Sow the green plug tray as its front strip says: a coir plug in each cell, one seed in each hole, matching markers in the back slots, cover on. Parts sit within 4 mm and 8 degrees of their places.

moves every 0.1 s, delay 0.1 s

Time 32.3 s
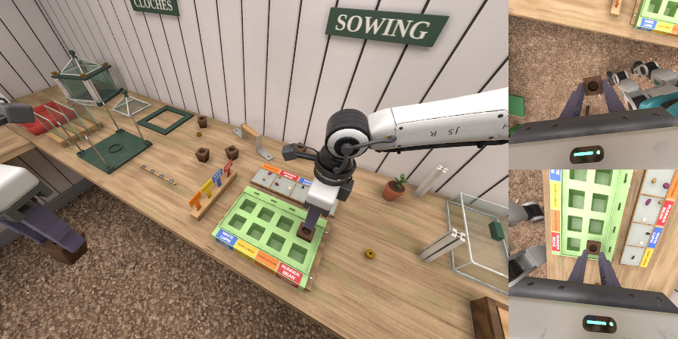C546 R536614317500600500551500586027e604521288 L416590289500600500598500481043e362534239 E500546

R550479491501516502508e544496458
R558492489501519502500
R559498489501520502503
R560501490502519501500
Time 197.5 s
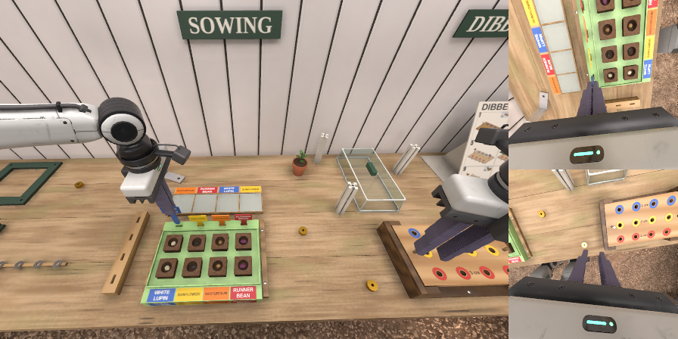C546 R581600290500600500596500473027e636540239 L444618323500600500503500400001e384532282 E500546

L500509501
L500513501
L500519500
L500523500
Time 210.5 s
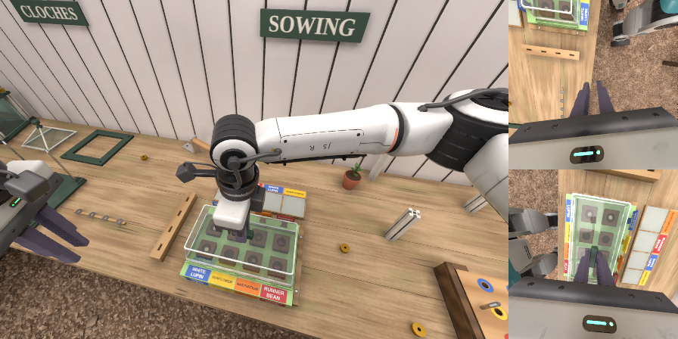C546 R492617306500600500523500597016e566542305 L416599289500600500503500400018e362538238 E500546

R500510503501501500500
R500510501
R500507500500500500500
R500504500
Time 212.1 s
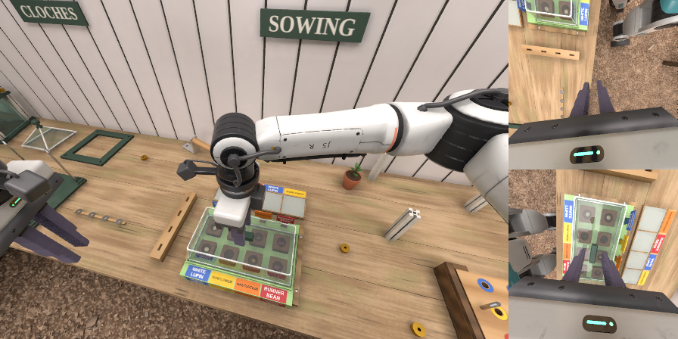C546 R492613307500600500523500597041e567542305 L416599289500600500503500400018e362538238 E500546

R517453497
R534466494
R548482491
R555492490
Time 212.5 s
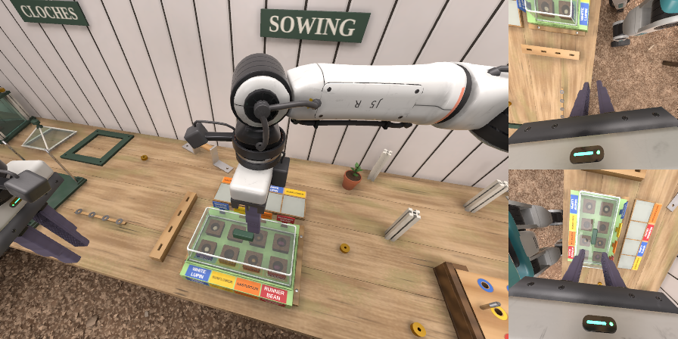C546 R503596305500600500523500597041e575533303 L416599289500600500503500400018e362538238 E500546

R556497489e554498478
R555499489
R552499490
R540499492
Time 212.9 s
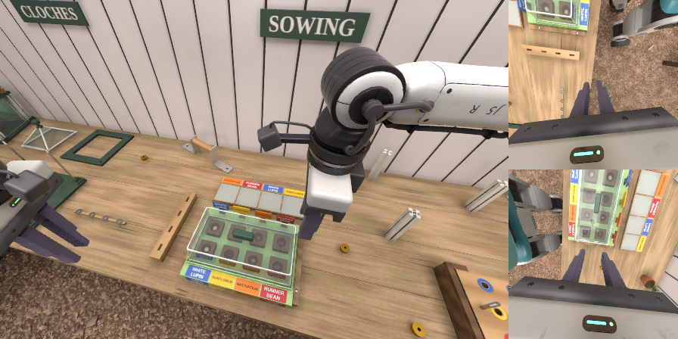C546 R526594300499600501523500597041e598532294 L416599289500600500503500400018e361538238 E500546

R526500495
R512500497
hold
hold
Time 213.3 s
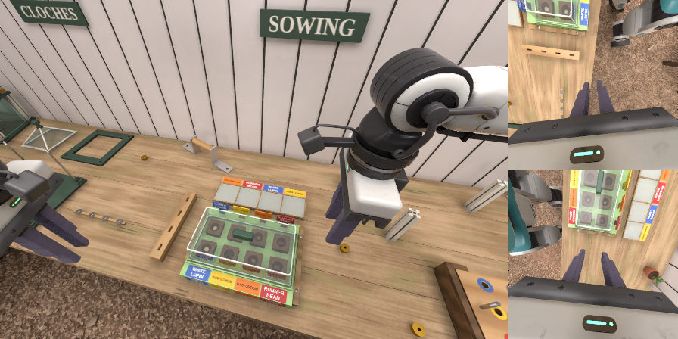C546 R536594298500600500523500597041e610533286 L416599289500600500503500400018e361538238 E500546

hold
hold
hold
hold
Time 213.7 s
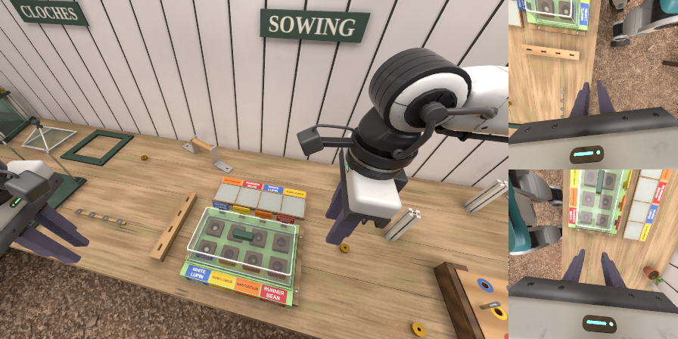C546 R536594298500600500523500597041e609533286 L416599289500600500503500400018e362538238 E500546

hold
hold
hold
hold
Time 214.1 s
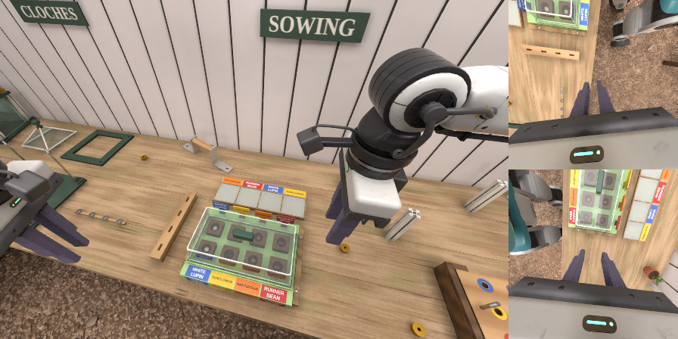C546 R536594298500600500523500597041e609533286 L416599289500600500503500400018e362538238 E500546

done
